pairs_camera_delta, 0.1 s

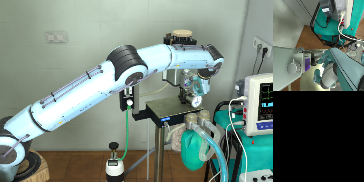R 242 -16 1202, -62 29 73, 74 52 42, 9, tips 17 30 107, 18 64 108, 6 43 75, -10 40 66, -22 39 60. Camera 1767, 0 -90 -44

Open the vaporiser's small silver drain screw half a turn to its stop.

position x=+5 y=+1 z=+6 rotation rx=+1.2 ry=-2.0 rz=+0.4 grip=+1 thumb thumb_x=+0 thumb_y=+0 thumb_z=+0 index index_x=+0 index_y=+0 index_z=+0 middle middle_x=+0 middle_y=+0 middle_z=+0 ring ring_x=+0 ring_y=+0 ring_z=+1 little little_x=+0 little_y=-1 little_z=+0
